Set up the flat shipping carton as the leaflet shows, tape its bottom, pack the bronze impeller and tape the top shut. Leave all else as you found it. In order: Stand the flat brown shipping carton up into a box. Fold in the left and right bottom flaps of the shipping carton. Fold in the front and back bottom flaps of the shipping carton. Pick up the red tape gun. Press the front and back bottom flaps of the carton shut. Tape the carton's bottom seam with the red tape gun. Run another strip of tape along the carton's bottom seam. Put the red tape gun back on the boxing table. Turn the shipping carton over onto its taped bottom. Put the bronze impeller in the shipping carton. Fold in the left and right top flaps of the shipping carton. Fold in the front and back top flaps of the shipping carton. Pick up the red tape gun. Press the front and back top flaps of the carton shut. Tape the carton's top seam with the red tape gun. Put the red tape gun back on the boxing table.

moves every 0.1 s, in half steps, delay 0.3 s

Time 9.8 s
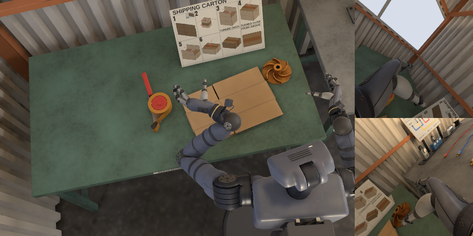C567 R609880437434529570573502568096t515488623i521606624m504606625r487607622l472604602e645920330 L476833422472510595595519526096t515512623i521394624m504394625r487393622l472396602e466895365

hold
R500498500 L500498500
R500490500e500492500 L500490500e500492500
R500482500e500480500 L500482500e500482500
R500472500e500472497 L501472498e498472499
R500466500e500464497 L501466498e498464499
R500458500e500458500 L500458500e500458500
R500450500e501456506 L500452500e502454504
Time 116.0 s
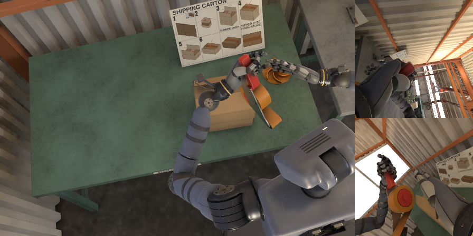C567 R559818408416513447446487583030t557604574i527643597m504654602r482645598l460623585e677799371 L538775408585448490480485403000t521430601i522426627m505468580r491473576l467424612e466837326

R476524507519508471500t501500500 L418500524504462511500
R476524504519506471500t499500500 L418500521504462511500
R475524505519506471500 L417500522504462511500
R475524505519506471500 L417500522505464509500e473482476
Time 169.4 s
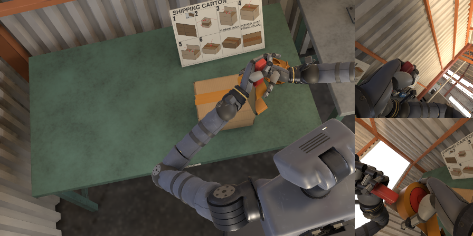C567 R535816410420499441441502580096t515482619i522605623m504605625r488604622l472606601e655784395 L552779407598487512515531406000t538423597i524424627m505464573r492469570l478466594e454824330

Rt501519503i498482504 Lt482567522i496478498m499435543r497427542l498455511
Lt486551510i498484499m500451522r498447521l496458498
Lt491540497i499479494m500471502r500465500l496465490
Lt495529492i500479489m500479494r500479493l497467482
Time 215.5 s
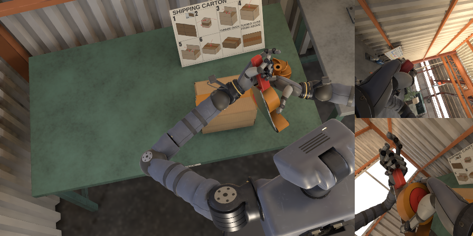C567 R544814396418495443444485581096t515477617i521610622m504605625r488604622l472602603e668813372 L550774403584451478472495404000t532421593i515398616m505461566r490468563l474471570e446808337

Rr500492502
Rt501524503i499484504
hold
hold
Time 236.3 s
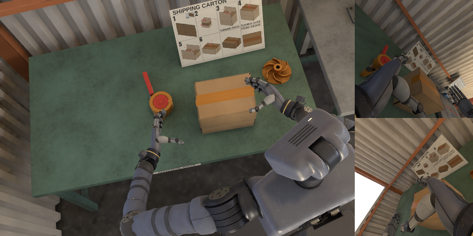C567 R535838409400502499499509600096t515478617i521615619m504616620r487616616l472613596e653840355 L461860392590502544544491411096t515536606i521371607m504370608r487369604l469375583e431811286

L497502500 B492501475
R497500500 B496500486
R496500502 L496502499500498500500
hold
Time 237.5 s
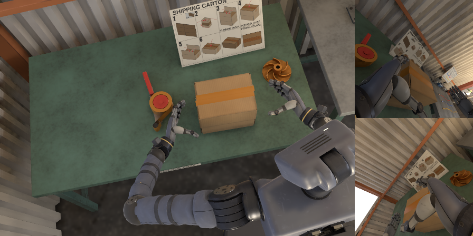C567 R552838406401502513513509599096t515478617i521615619m504616620r487616616l472613596e663840333 L476860398595502532532492406096t515536606i521371607m504370608r487369604l469375583e433810299

Lt556450508i504492495m500493501r499497499l499500500
Lt564417491i505490493m500482497r497491497l496501501
Lt538398468m500479492r496490496l493502502
Lt490405460i502494495m500487495r496491495l492501501
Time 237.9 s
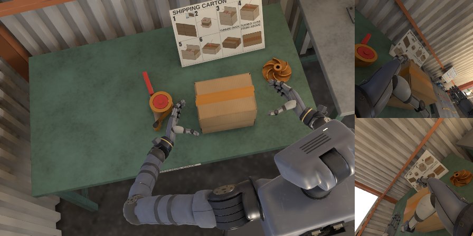C567 R552838406401502513513509599096t515478617i521615619m504616620r487616616l472613596e663840333 L476860398595502532532492406096t530528612i522368606m504368608r487369604l469375583e433810299

Lt473440472l494501501
Lt476475490m501500500
Lt489493499r500499499l499500499
Rt502501501i500501499 Lt493497500
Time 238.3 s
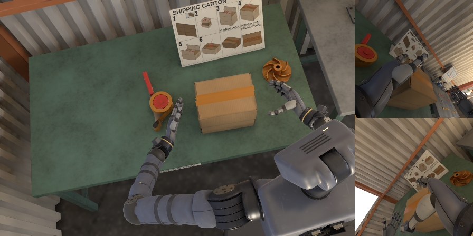C567 R552838406401502513513509599096t515478617i521615619m504616620r487616616l472613596e663840333 L476860398595502532532491406045t577412579i526358598m504346602r483357599l462378587e433810299

Rt523516505i501508496m500505499r500501500 Lt495497499l500499498
Rt552546499i503513492m500517496r499509497l498502499
Rt560578481i505522484m500527490r497517492l495504496
Rt534595460i504518486m500527487r496519489l492506494
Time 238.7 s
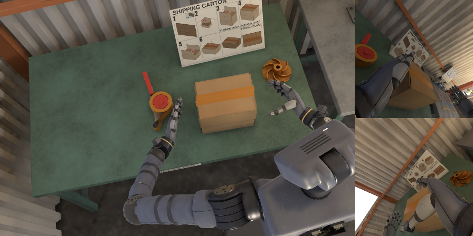C567 R552838406401502513513509599096t517478618i521616618m504616620r487616616l472613596e663840333 L476860398595502532532492406031t558397575i526357597m505347602r483355598l460378586e433810299

Rt492585456m500520486r497516488l491507492
Rt476552471i501506493r498510491
Rr499507494l496504495
Rt490507496r499504496
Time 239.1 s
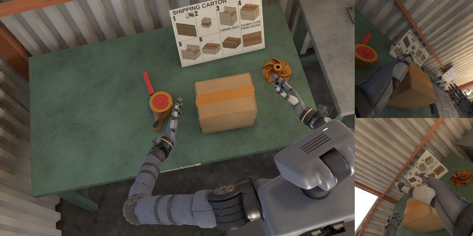C567 R552838406401502513513509599061t583567594i526639602m504646608r484635607l465618591e663840333 L476860398595502532532492406029t556396574i526357597m505347602r483355598l460377585e433810299

Rt495503499
Rr500501499 L501500506502498501500
Rt499500501 L504498517503494503500
L509498530505488507500
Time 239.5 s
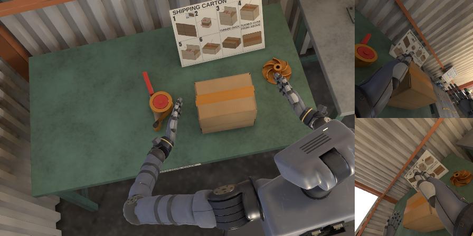C567 R552838406401502513513509599029t557603573i526643597m504653602r482644599l460623585e663840333 L476860398595502532532491406029t556396574i526357597m505347602r483355598l460377585e433810299

L511498543506482508500
L512498551505478509500
L511500556501474511500
L511502556498472512500
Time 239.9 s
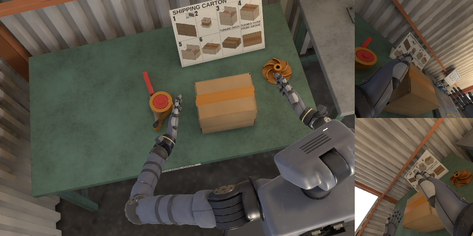C567 R552838406401502513513509599029t556604574i526643597m504653602r482645598l460623585e663840333 L477860403592504538539495408029t556396574i526357597m505347602r483355598l460377585e434812299

L511506553495472512500
L512510546488474511500
L510516535481480510500e546554491
L508520522478486508500e547550490
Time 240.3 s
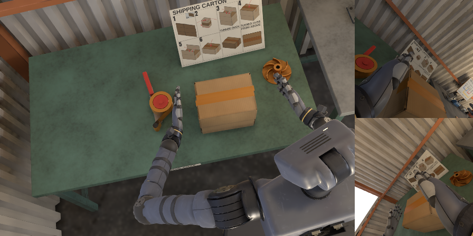C567 R552838406401502513513509599029t556604574i526643597m504653602r482645598l460623585e663840333 L479861415583511555555500417029t556396574i526357597m505347602r483355598l460377585e439820300

L504522508476492504500e552550484
L498522493473498498500e555550478
L498516480474506491500e553544476
L491510470477512487500e549538478
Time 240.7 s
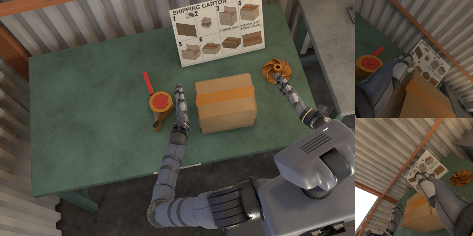C567 R552838406401502513513509599029t556604574i526643597m504653602r482645598l460623585e663840333 L481865422574524563566493425029t556396574i526357597m505347602r483355598l460377585e449832298

L486498463483516483500e541528479
L487488456490518481500e534522481
L488480454498520480500e530518483
L490474453504520480500e527514486
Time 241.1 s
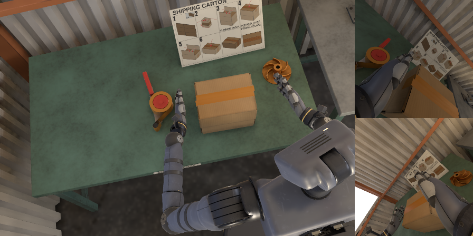C567 R552838406401502513513509599029t556604574i526643597m504653602r482645598l460623585e663840333 L480868417579529554561475424029t556396574i526357597m505347602r483355598l460377585e459841294

L490470453507520482500e524512486
L492470457510518485500e520510488
L492474462512514489500e516508490
L492478472509510492500e511506493
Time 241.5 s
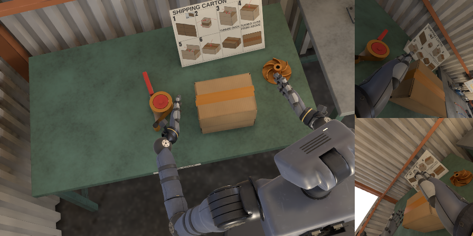C567 R552838406401502513513509599029t556604574i526643597m504653602r482645598l460623585e663840333 L477863407589518542545466417029t556396574i526357597m505347602r483355598l460377585e466845289

L496486483507506495500e508504496
L499494492
hold
hold
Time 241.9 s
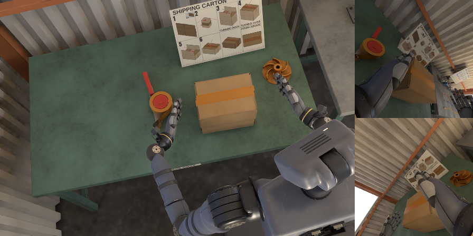C567 R552838406401502513513509599029t556604574i526643597m504653602r482645598l460623585e663840333 L476857399594508534535469412029t556396574i526357597m505347602r483355598l460377585e469847287

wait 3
L499500502
hold
hold
R500502500 L500502500
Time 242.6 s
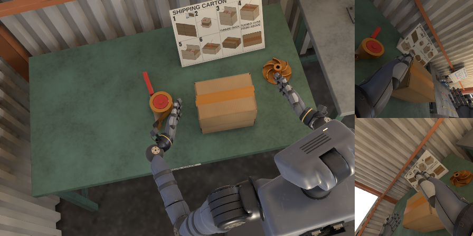C567 R552838406401502513513509599029t556604574i526643597m504653602r482645598l460623585e663840333 L476857399594507534534470411029t556396574i526357597m505347602r483355598l460377585e470847287

R496514499 L503508500503500500500
R493532499e473522470 L508514499507500501500
R484558500503498500500 L514528499514500501500
R479582501504498501500 L520540498519500502500
R476598501507498501500 L525550498522500502500
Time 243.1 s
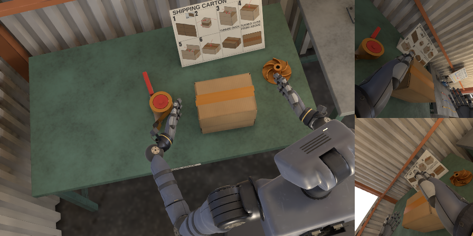C567 R552839406401502513513509599029t556604574i526643597m504653602r482645598l460623585e662840332 L476857399594507534534470411029t556396574i526357597m505347602r483355598l460377585e470847287

R473606498506498499500 L527552499522502502500
R464602496506498499500 L531554500522500502500
R457594496504500501500 L536554501520500504500
R451576493504500501500e395516473 L540548502516500503500
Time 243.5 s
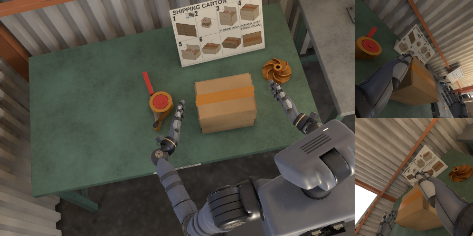C567 R548855406401501511511505599029t556604574i526643597m504653602r482645598l460623585e648849320 L480865399594504534534483408029t556396574i526357597m505347602r483355598l460377585e478851289

R450554492504500501500 L540536505512500502500e524504515
R459528493 L533520504e512502505
R474504497497500497500 L522504502500500500500
R484482500488500495500m500499502 L513482503490502500500m499501501
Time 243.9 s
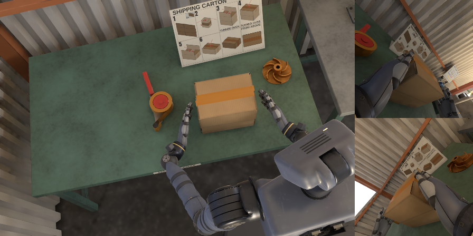C567 R539875405401500510510502599029t556604574i526643597m504653602r482645598l460623585e625854312 L487876399594500534534497406029t556396574i526357597m505347602r483355598l460377585e488853294

R490464502480500496500m500499502r500500499 L509466505478502498500i501500500
R492446504473498498500m500498503 L506450508470504496500m499502503
R493438505466498498500i501499502m500496505r500499501 L505442507465504495500r500502502
R492442506461496497500e606466636 L504442511464504494500r500502503
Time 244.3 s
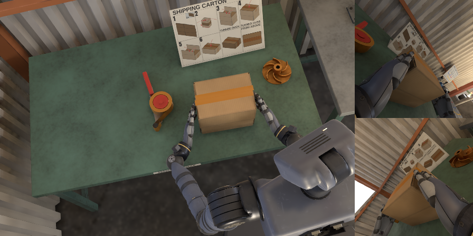C567 R533877405401502511511504599031t556604574i526644596m505656598r482646596l460623585e620855313 L491877399594501535535496406031t556396574i526355596m505344599r482354596l460377585e489854293

R494452508460496495500i501498503m500495506e573460625 L503448513462504492500m500504506
R492456509461496494500i501498502m500495506r500497503e544462607 L501452514461504494500i501502502r500503503
R492460509463496495500i501498503m500494507r500497504e529460597 L500458516461504494500r500503504
R491466511461496497500m500494507 L502464517462504492500i501503503
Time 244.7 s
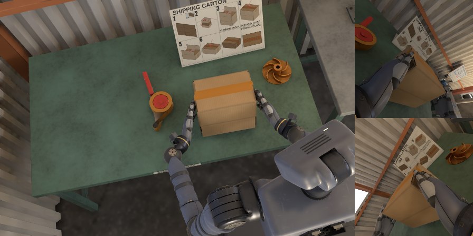C567 R532866407401506512513527596032t556604574i527645595m504656598r482647595l460623585e640851331 L491867401594506534535473410032t556396574i527355595m504344598r482354596l460377585e479851287

R491472514461496497500i501499502m500494507r500497503 L503470521462504492500i500503503
R492478516461494497500m500493508 L504478524462506492500r501505505
R492482516461494497500r500497503 L504484524462506492500i500503503r501506506
R490488518460496498500i500499501m500493508 L504490524462504492500m500504505r501505504
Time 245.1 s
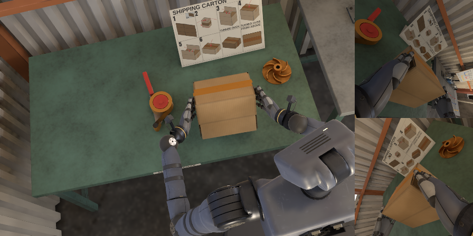C567 R531859410401513510515552584031t556604574i527644597m504656599r482646596l460623585e647844350 L490859404594512532533448421031t556396574i527356596m504344599r482354596l460377585e466845290

R489494520462496499500i500498501m500493508r500497504e492464560 L505494525462504492500i500503504m500505505r501502502
R489500520462496499500i500499500m500493508 L504500527462504492500i500503504
R489506522460496498500r500498503 L504506529464504491500i500503504r501503503
R488514524460496498500 L506514531464504491500i500503503m500507506r501502502
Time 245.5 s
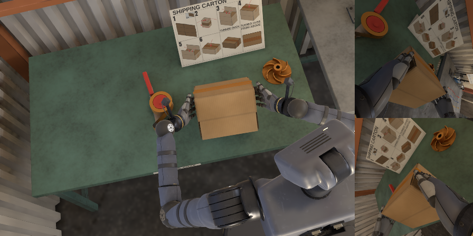C567 R531856414402519506518572567030t556604574i527643598m504655600r482645597l460623585e647837364 L489856409595518527531427439030t556396574i527357597m504345600r482356598l460377585e458839300

R488520524462496499500i500501498m500494506r500499501 L506520531462504489500
R487526523460498501500i500501498 L506526531461504491500r501503503
R488532524460498501500i500501497 L507532532462504489500m500508508
R488538524462498499500i500502496m500493507 L506540534464502491500i499502503
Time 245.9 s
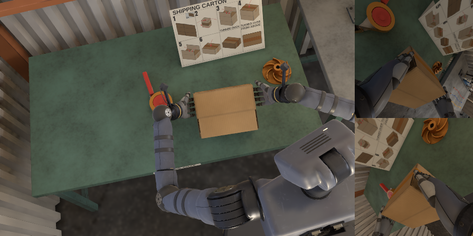C567 R530858420403523501521587544029t556604574i527642599m504654602r482644599l460623585e644831374 L488858415595522521529413461030t556396574i527357597m504346600r482356597l460377585e456835314

R488540524463498501500i500502495 L507542532465502492500r500503504
R489534520469498503500i500503494 L510536526471502491500
R490524512479498503500i500503493m500492508 L509526518479502493500i499502502m500507508
R490510502489500504500i500501499m500491509r500498502 L511512509489500494500i499501501r500501501
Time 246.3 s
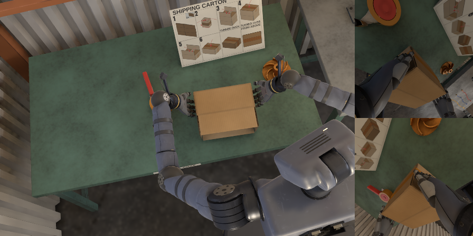C567 R529865426403525495524595518030t556604574i527643598m504654601r482644598l460623585e637829379 L487865421596524514526404487029t556396574i527357597m504347601r483356598l460377585e459830330

Ri500498503
R492498494498500506500i500496506m500491509 Lm501507508
Ri500498503m500491510 Lr501501501
Ri500499502
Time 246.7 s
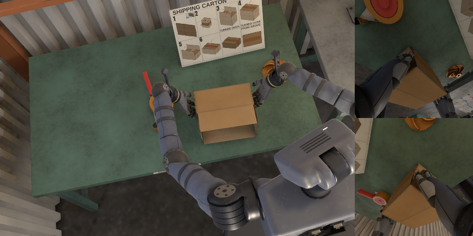C567 R529871430404525490525597503031t556604574i527646591m504654600r482645597l460623585e630828382 L487871425596525510525403502029t556396574i527357597m504347601r482356599l460377585e463825341

Rm500490510
L509498502r500501501
R495498493 L507498501
R499498494m500490510 L503498500i500502502
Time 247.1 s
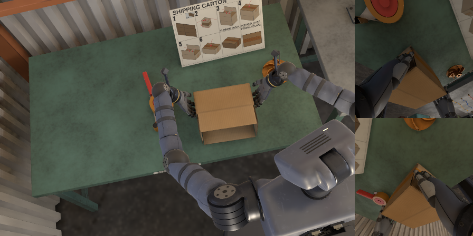C567 R529871430404526490526597503030t556604574i527643596m504654601r482645598l460623585e630828382 L487871425596525510525403502030t556396574i527356597m504346601r483356598l460377585e463825341

R507498495499500507500i500501500m500490510 L494498498502500494500m500508509
R516498493505500507500m500491510 L487498494507500495500
R522502489512500507500m500493508r500501499e537502486 L485500487513500497500r500499500
R518504478522500508500i500500499e543506479 L489504478524500499500i500499499m500506506r500499499
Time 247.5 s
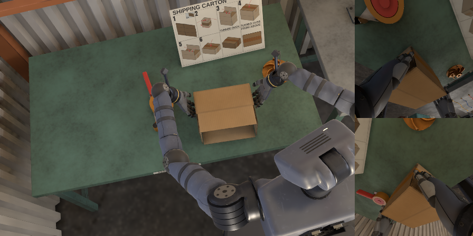C567 R530871430404525490525597503029t556604574i527643597m504652603r482644599l460623585e631828382 L487871425596525510524403502029t556396574i527357598m505347602r482356598l460377585e463825341

R513506472532500505500i500501498m500499501 L494506472533498501500m500505505
R507510467536500504500i500500499m500501499r500501499 L498508467537498502500i500499498m500503503r500499498
R504508467537500505500i500500501m500505495 L501508467539500503500i500499499m500501500r500498497
R505508468538500508500i500499501m500505494 L503510468539500503500m500499498
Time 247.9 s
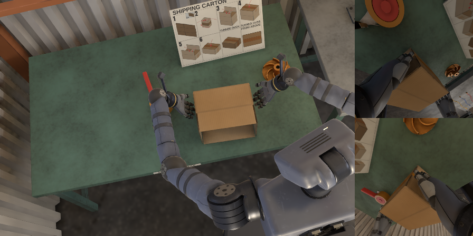C567 R533872427403523493522596515026t556604574i527644597m504646611r482644598l460623585e637829379 L484872422597523512524404489025t556396574i527358598m505353609r483356599l460377585e461827336

R507510469539500506500m500505494 L504508470539500503500m500495495
R504510470537500505500m500504495 L504508470539498503500m500492492
R503508468537500505500 L504510470539498503500m500493493
R503510468539502506500 L503512468539500503500
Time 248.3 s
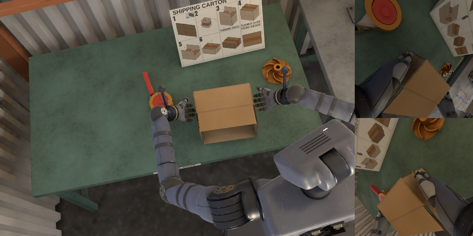C567 R534874420402521499518589542028t556604574i527643597m504650606r482645597l460623585e644833371 L484874415596521518526411463026t556396574i527356597m505355610r483357601l460377585e459835319

R503514471539502506500 L503512471539500503500
R502518476537500505500 L505516475539500503500
R502522481537500505500 L504522480537500505500
R503526484539502506500 L502528481537498505500
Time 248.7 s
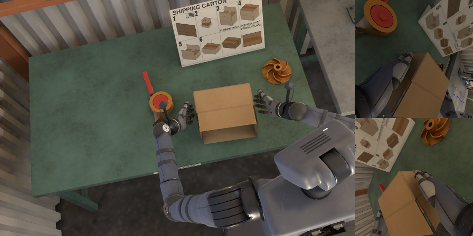C567 R534876414402517505516574566029t556604574i527643597m504653602r482645597l460623585e647840359 L485876409596517524529426439029t556396574i527356597m505347602r483358601l460377585e462841304

R503528484539502506500 L501530483539498503500
R501528483537502505500 L503530484539500503500
R503528484537502505500 L503528484539500503500
R503530484537500505500 L504528485537500505500
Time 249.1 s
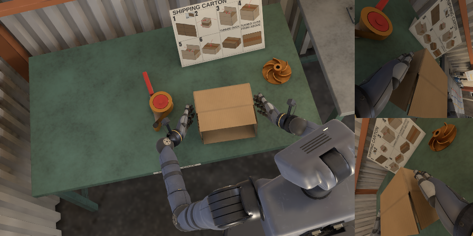C567 R535880410401512509514553584029t556604574i527643597m504653602r482645597l460623585e644847343 L485880405595512529531447421029t556396574i527356597m505347602r483358601l460377585e469846296

R503530484539500503500 L503528487539500506500
R501528486539502506500 L503528487540500505500
R499528486536502506500 L504528485536500504500
R493522486530500504500e437506476 L509522489530500504500
